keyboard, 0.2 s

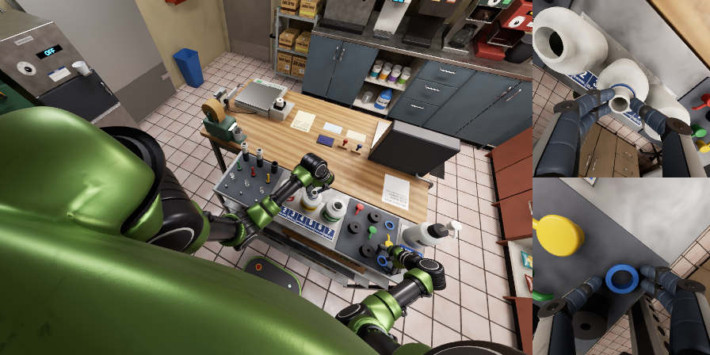R 545 916 87, 1 100 -2, 23 -3 -97, 53, tips 0 -36 146, 12 34 146, -12 35 147. L 230 760 368, -5 100 -2, 99 5 11, 19, tips 0 18 144, 12 -17 146, -12 -19 146. Base. Camera 933, 0 86 51, 100 0 0

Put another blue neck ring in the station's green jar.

R> thumb 0 0 -1 L> f1 x15
